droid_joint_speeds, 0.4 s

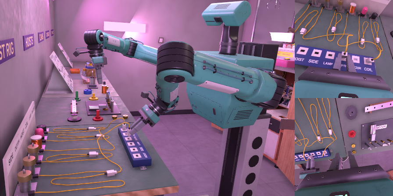R joints 107 56 -92 101 -71 104 -126, 543 -318 226, -14 3 -99, -12 -99 -1, 28. L joints 106 5 -118 128 -135 84 -52, 466 -42 66, 71 -9 -69, -12 -99 1, 16. Torso joints 589. Base. Camera 811 878 480, -39 -88 -26, -92 39 6

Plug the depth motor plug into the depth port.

[0.00, 0.00, 0.00, 0.00, 0.00, 0.00, 0.00, 0.74, -0.05, -0.02, -0.05, -0.02, -0.06, 0.00, 0.02, 1.00, 0.000, 0.000, 0.000, 0.000]
